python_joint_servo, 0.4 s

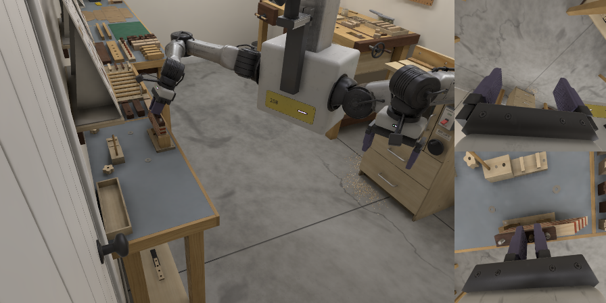R joints 112 94 -110 140 -117 83 -107, 369 -431 137, 43 -20 -88, -42 -91 0, 17. L joints 10 114 12 123 122 -94 35, 322 410 316, 0 0 -100, 0 -100 0, 94. Torso joints 359. Base. Camera 1080 531 784, -62 -52 -59, -65 76 2
right.servo_j([1.950, 1.639, -1.923, 2.442, -2.036, 1.450, -1.876])
right.gripper.move(0.017)
left.servo_j([0.178, 1.991, 0.204, 2.153, 2.132, -1.646, 0.611])
left.gripper.move(0.094)
torso.move(0.359)
base.move(0.000, 0.000, 0.000)

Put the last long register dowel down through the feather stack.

right.servo_j([1.991, 1.556, -1.842, 2.348, -1.849, 1.529, -1.917])
left.servo_j([0.177, 1.991, 0.204, 2.153, 2.132, -1.646, 0.611])
